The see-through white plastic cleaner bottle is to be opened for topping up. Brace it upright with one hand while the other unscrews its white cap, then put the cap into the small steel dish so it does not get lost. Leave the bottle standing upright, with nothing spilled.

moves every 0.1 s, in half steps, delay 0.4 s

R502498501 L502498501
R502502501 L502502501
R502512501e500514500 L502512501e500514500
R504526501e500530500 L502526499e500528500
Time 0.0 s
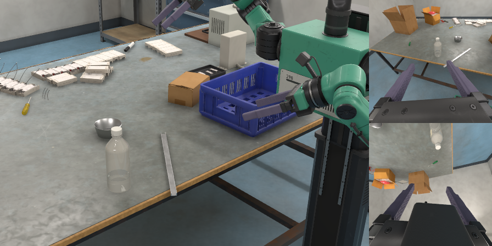C527 R483618632430561463534484407080e560623701 L542641540419545538544502590080e640666514

R504538499e500538500 L502538499e502538501
R502548499e506542500 L502548501e507544504
R502546501e506544500 L502548501e505546503
R502540501e500542500 L504540501e500542500
R502536501e498540501 L504536499e499540498
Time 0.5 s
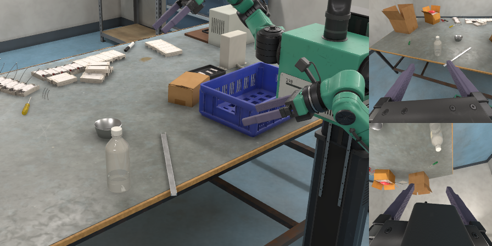C527 R483624632430561463534484407080e560629701 L542647540419545538544502590080e641671514

R502540501e500542500 L502540499e500542500
R502542501e500542500 L502542501e500542500
R502538501e500542500 L502538501e500542500
R502536501e498540501 L502536501e498540499
R502540501e500540500 L502540499e500540500
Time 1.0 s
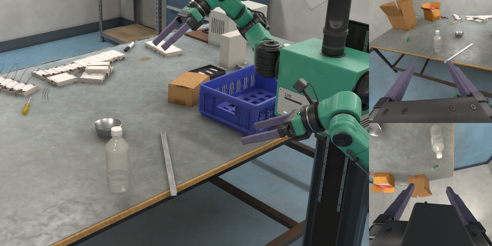C527 R483636632430561463534484407080e560640701 L542659540419545538544502590080e641683514

R502538499e500540500 L502540499e500540500
R502538499e500540500 L502538501e500540500
R502534501e498538501 L502534501e498538499
R502524501e494534500 L502524501e492534494
R502510501e494520500 L502510501
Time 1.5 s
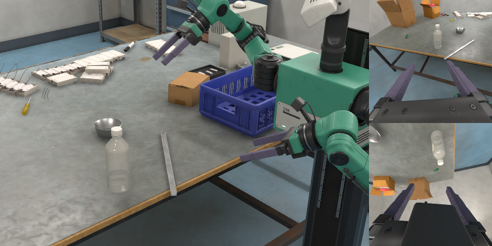C527 R483647632430561463534484407080e560652701 L542671540419545538544502590080e641694514

hold
hold
R504500501
hold
R502500499 L500502500
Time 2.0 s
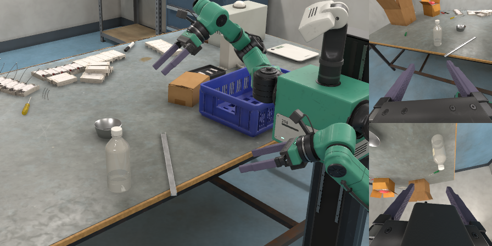C527 R482653632430561463534484407080e559658701 L542676540419545538544502590080e640700514

R499502496493506496500 L490506509
R495506491483514490500 L476514524501500502500
R490508486470524484500 L459522539501498504500
R485510484460532478500 L446528551503498503500
R482512482457536473500 L439532557503498503500
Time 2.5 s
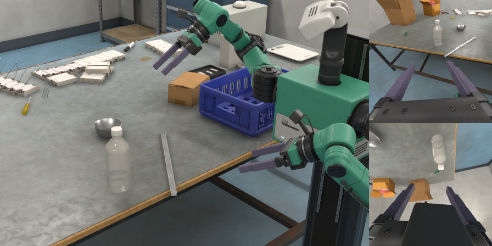C527 R482653631430561463531479407080e559658701 L540677541419545538544502590080e640701514

R482512480457538473500 L436532558501496504500
R483512478457538473500 L436532560502496506500
R483510476457538473500 L436532560502496506500e446526530
R483512476458538470500 L438534559503496503500
R481514476460538470500 L436532560503498503500
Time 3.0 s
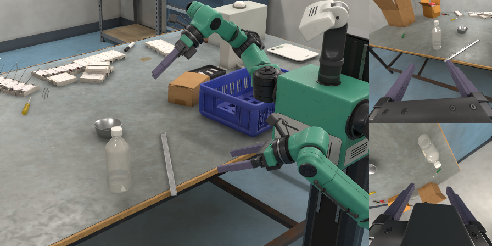C527 R478656627432563462497447416080e556654700 L526685554418543537542501591080e629705517

R478514475460538470500 L436532560502498506500
R479514471460538470500 L436532560502496506500
R479516471460536470500 L437532558503496503500
R477516469461536467500e453506482 L437532558503496503500
R474518466465538464500 L439532557502496506500
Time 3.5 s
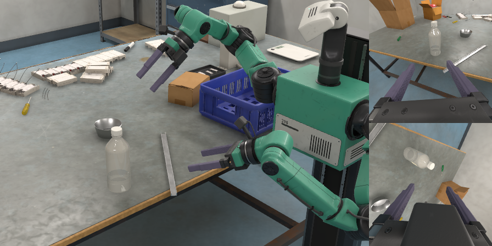C527 R472660620437567461453427450080e548649697 L507694570415539536540501592080e614710525

R471520465467538464500 L443530554
R473520464470532467500 L453526545503498503500
R476516467475526470500 L462520536
R484512473483520476500 L472514527
R488508481489514484500 L482510518
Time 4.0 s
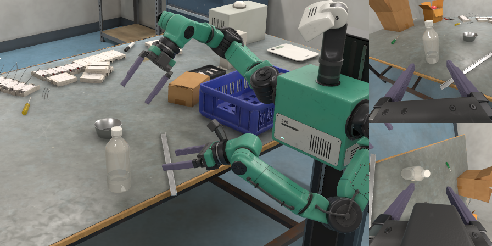C527 R463667610447573458419442501080e535650690 L488704587413535534537501593080e602712537

R495504489493508491500 L492506509
hold
hold
R504496501
hold
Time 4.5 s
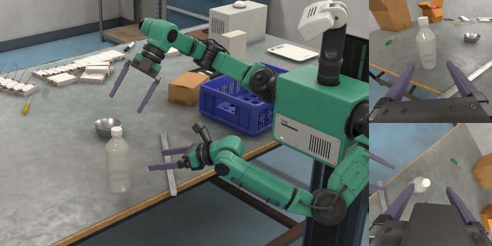C527 R459670605454577455411458520080e523659683 L482707592413534534537500593080e597711543

L502498499
L504496499
hold
hold
hold
R498504499506502492496e453562451
